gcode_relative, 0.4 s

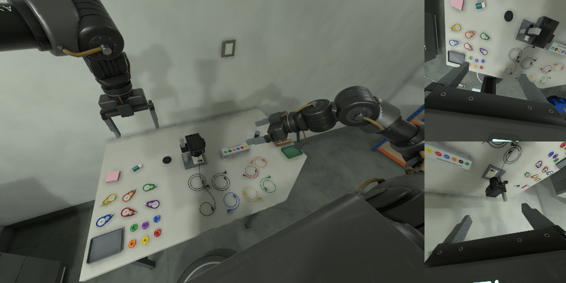R 455 -348 341, 59 51 -62, -64 77 2, 110. L 562 52 409, 0 0 -100, 0 -100 0, 110. Camera 125 -32 729, 64 -27 -72, -39 -92 0

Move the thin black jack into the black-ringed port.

T1 G91 G1 X9.0 Y17.5 Z0.4 A0.1 B-4.8 C2.1 S110.0
